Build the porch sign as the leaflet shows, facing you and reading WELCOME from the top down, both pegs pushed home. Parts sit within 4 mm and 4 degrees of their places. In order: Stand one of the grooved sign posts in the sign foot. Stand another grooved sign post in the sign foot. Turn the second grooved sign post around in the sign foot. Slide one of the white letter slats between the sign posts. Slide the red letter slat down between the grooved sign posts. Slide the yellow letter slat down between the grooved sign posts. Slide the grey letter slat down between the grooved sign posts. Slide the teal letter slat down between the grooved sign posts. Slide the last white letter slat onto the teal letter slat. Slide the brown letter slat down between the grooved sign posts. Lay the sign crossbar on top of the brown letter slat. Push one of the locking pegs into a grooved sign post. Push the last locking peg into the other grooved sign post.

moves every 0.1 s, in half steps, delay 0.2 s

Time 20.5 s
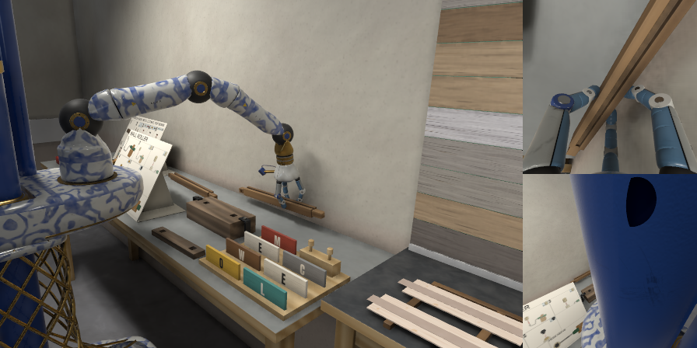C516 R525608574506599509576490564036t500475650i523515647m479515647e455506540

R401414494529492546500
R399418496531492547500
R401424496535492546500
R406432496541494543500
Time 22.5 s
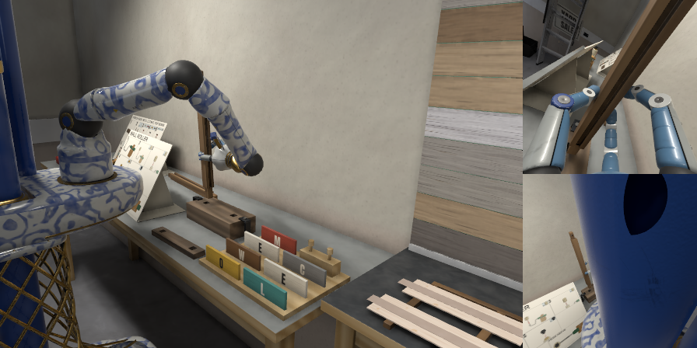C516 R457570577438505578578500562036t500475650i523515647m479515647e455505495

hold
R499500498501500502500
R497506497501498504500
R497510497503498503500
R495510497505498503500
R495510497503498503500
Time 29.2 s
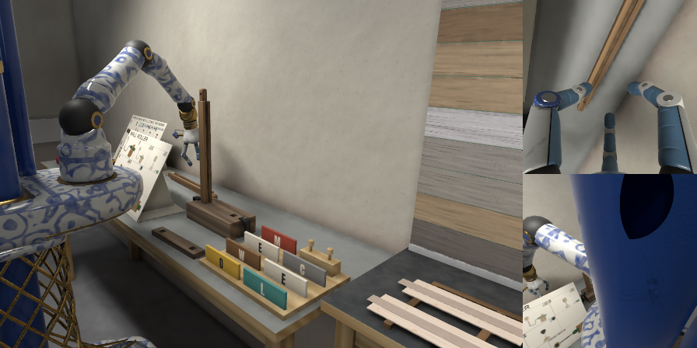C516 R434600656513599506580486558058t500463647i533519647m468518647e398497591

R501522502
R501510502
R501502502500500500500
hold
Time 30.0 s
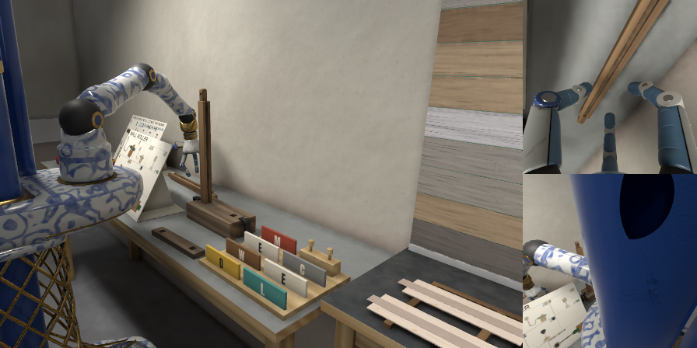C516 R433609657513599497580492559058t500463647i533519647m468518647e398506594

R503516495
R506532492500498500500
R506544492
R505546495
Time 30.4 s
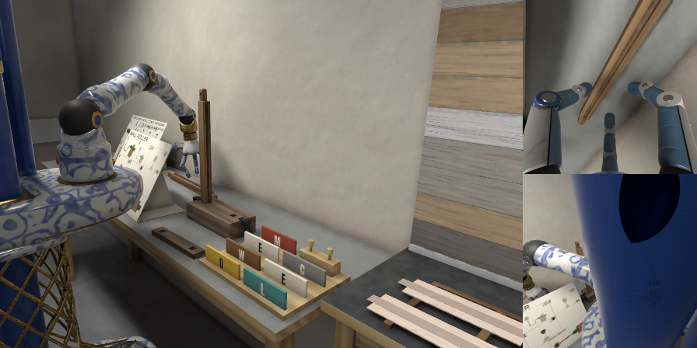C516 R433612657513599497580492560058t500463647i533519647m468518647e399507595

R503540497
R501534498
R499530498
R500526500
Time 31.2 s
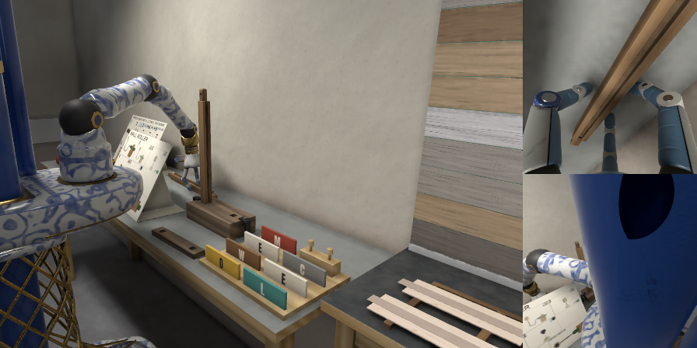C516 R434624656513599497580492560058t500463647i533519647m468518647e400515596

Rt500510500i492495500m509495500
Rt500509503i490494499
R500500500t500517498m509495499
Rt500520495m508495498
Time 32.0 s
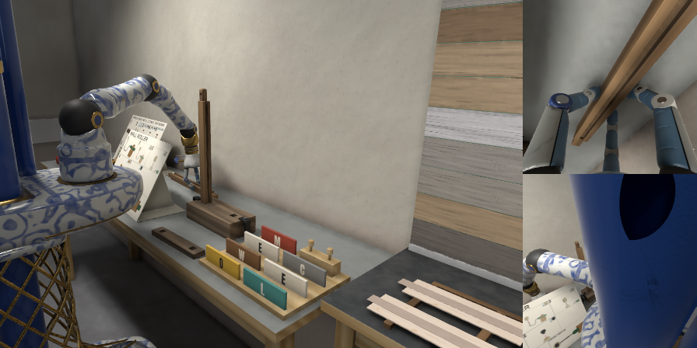C516 R434624656513599497580492560038t500478648i524518648m478519647e400515596

Ri493481494m508481494
Rt500522490m508481494
hold
hold
R497480497
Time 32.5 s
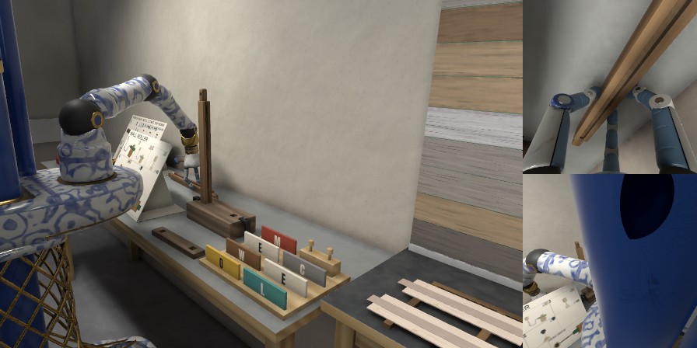C516 R434624656513599497580492560037t500477649i523517648m478518647e400515596

R494458493
R491440490500498500500
R490428484498496501500
R485412469496494501500
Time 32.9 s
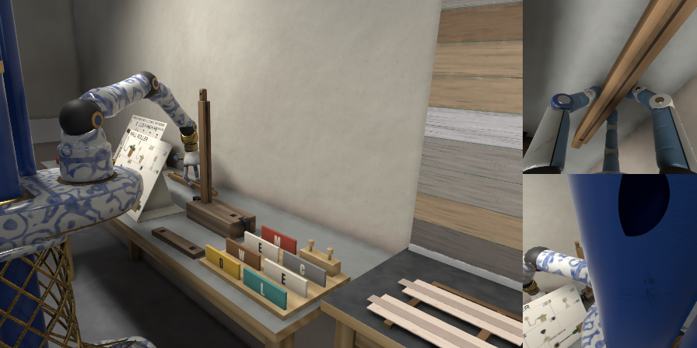C516 R433619655513599497579491560037t500476649i524516648m479517647e399509595

R482396455494494502500
R480384449494496502500
R482378449
R481376451499502502500
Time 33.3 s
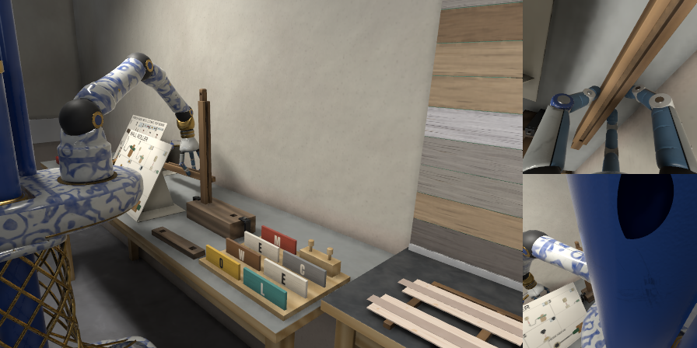C516 R430600648513599495577493563037t500476649i524516648m479517647e395490587

R478374450501504502500
R473376447502506501500
R468380444502506499500
R462388436502506499500
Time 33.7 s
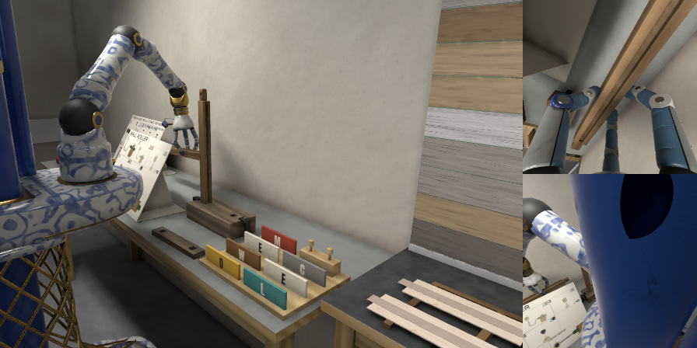C516 R426574637513599496578493562037t500476649i524515648m479517647e390471572

R454398430502506499500
R438420417502506499500
R428444410
R426478410498500501500
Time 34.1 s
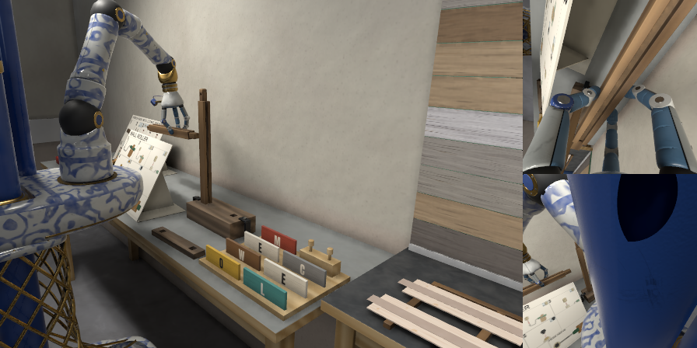C516 R417552624513599498580490559036t500476649i524515648m479517647e384456551

R432502419498496501500
R448512437497496503500
R466510459
R482506480
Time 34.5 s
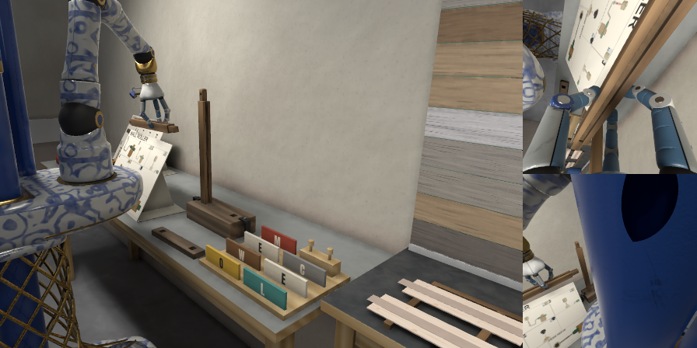C516 R403549606514599498580489559036t500476649i524515648m479517646e380451534

R494502493498500501500
hold
hold
hold
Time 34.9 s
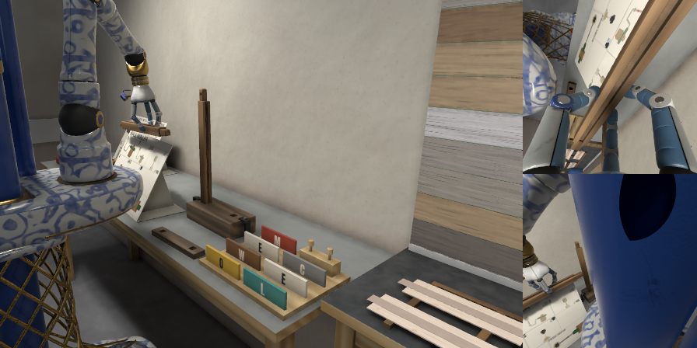C516 R400550602514599497579491560036t500476649i524515648m479517646e380450533

B498497500
B495491500
B492484500
B489478500
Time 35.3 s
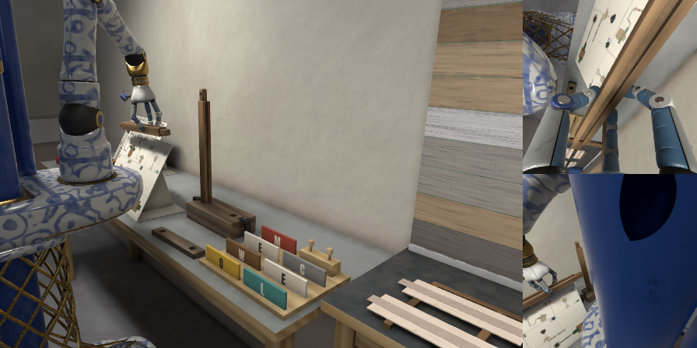C516 R400551601514599496580491560036t500476649i524515648m479517646e380450531

B486473500
B484468499
B481463499
B479459500
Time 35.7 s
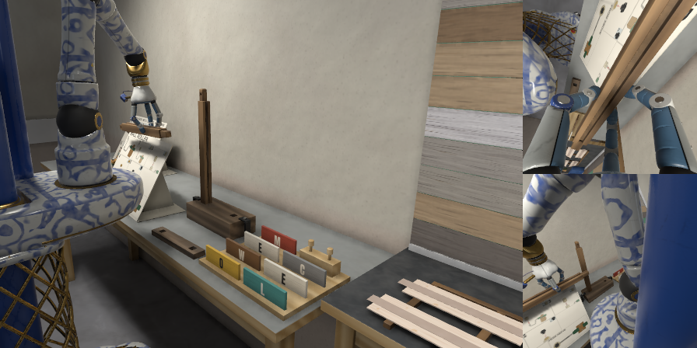C516 R403551590514599497580491560036t500476649i524515648m479517646e384450520

B477456500
B476454499
R500498500 B475452499
B476452499
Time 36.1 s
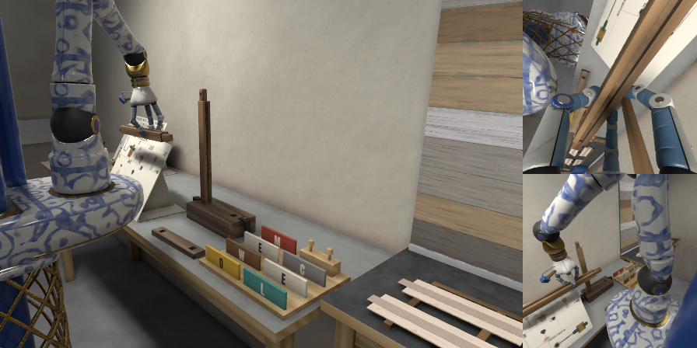C516 R409551572514599497580491560036t500476649i524515648m479517646e390450500

B476453500
B477455500
B478458499
B480461499
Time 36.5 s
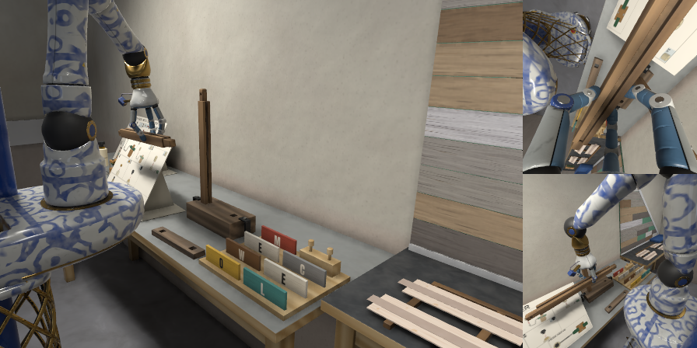C516 R416550550514599497580491560036t500476649i524515648m479517646e396450479

B482465500
B484470500
B487476500
B491481500
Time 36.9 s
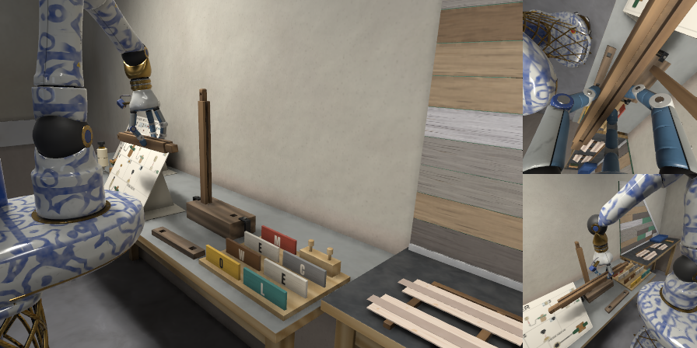C516 R421550533514599497580491560036t500476649i524515648m479517646e401450463

B494488500
B497494499
hold
hold
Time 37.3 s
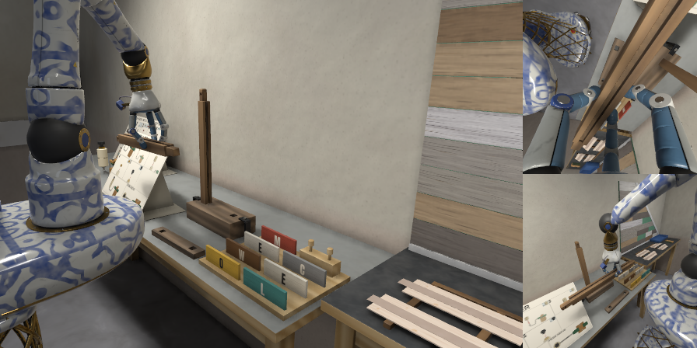C516 R424550526514599497580491560036t500476649i524515648m479517646e403450457

hold
hold
R510490499510504499500
R520480499520506497500
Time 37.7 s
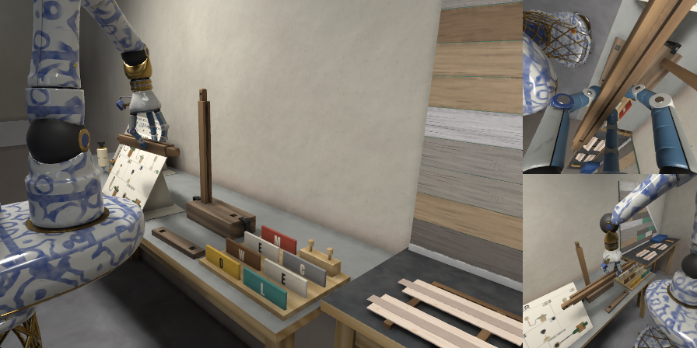C516 R424550526514599497580491559036t500476649i524515648m479517646e403450457

R530468496532510496500
R534462497542514493500
R542458501547516491500
R547456504551518490500
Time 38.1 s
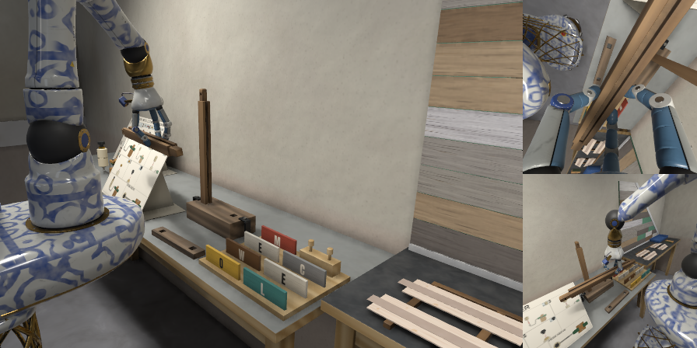C516 R429546526516598512583480552036t500476649i524515648m479516646e403449444

R555456510553518490500
R560458515553516490500
R566462522551516490500
R574466528551516490500
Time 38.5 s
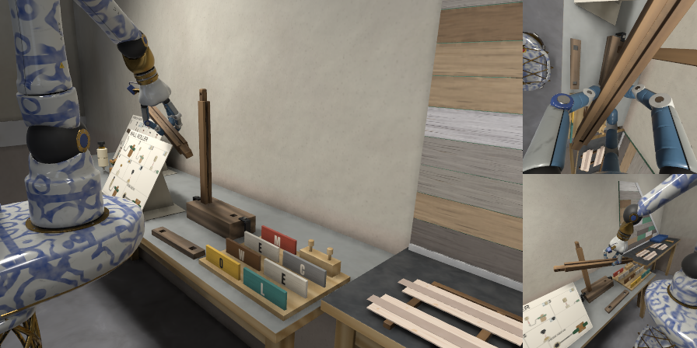C516 R439537529526586544586458530036t500476649i524515648m479516646e401449429

R584472535554516492500
R591484544554516494500
R598502548553518496500
R602518547551520499500
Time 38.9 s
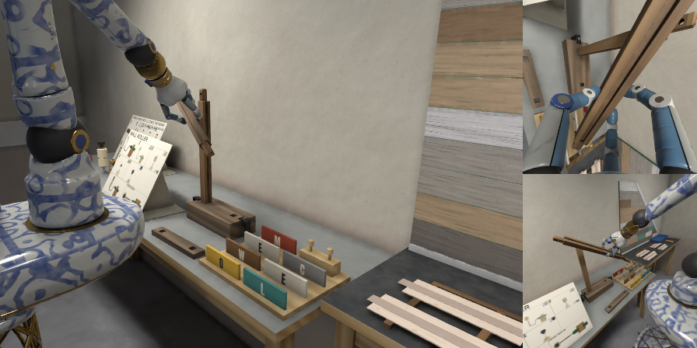C516 R456531536537563568585447502036t500476649i524514648m480516646e400449435

R596538540551524503500
R579556532550528507500
R557574520547530512500
R539584508543532515500
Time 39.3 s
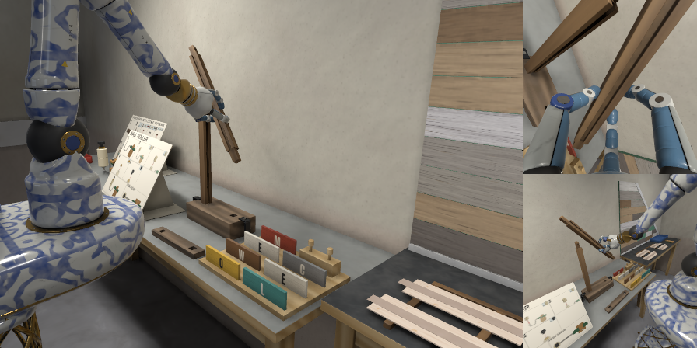C516 R475535547548537580584454471036t500476649i524514647m480516646e415452458

R522590496542534516500
R506592490540536516500
R495590483538534517500
R488582478533530516500
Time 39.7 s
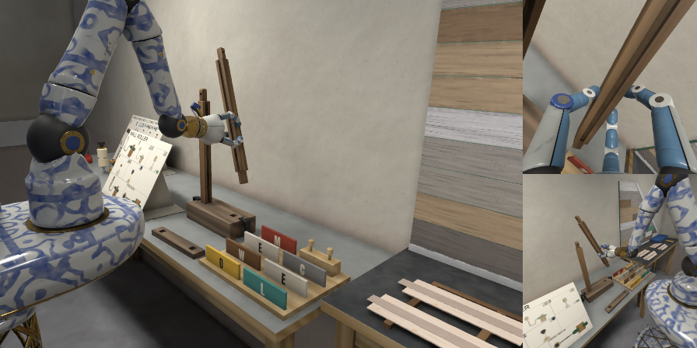C516 R483552548563519576578477441036t500476649i524514647m480516646e430465482

R487564481524522512500
R490544486514516507500
R494524493507508502500
R497510497502504501500
